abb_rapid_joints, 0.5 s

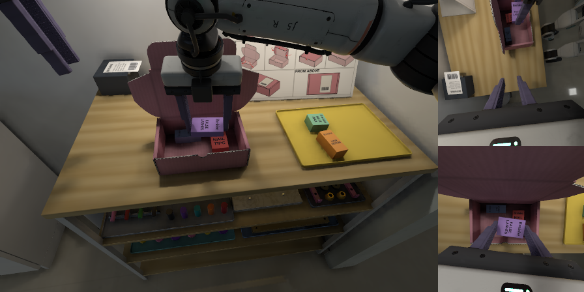R joints 97 16 -86 89 -95 95 -99, 504 -34 102, 20 -4 -98, -13 -99 1, 73. L joints 126 25 -124 52 -45 94 -70, 573 228 234, -1 -18 -98, -100 2 0, 34. Torso joints 256. Head -8 48. Camera 148 -11 423, 66 -9 -74, -14 -99 0
T_ROB_R: MoveAbsJ [97.4,15.7,-86.1,89.3,-94.8,94.7,-99.4], vmax, fine, tool0;
T_ROB_R: g_MoveTo 72.6;
T_ROB_L: MoveAbsJ [125.7,25.1,-124.0,52.2,-45.3,94.2,-70.3], vmax, fine, tool0;
T_ROB_L: g_MoveTo 34.5;
Set_torso [256.1];
Set_head [-7.9,48.1];

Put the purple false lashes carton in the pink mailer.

T_ROB_R: MoveAbsJ [94.2,8.6,-88.3,85.7,-98.1,90.2,-102.6], vmax, fine, tool0;
T_ROB_R: g_MoveTo 62.7;
Set_head [-8.0,48.1];
